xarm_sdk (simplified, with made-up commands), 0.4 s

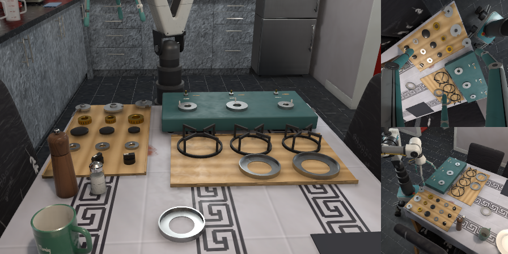R 394 -421 367, 10 4 -99, 1 100 4, 175, tips 0 -96 200, 83 48 200, -83 48 200. Base. Camera 1468 -867 549, -75 50 -44, 56 83 1
arm.set_servo_cartesian([394.0, -421.2, 366.6, 177.5, 5.5, 179.3])
arm.set_gripper_position(850)
arm.move_thumb(0.0, -96.2, 199.6)
arm.move_index(83.2, 48.0, 199.6)
arm.move_middle(-83.2, 48.0, 199.6)
base.move(0.0, 0.0, 0.0)

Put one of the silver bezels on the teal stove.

arm.set_servo_cartesian([385.9, -487.3, 367.4, 174.8, 9.9, 180.5])
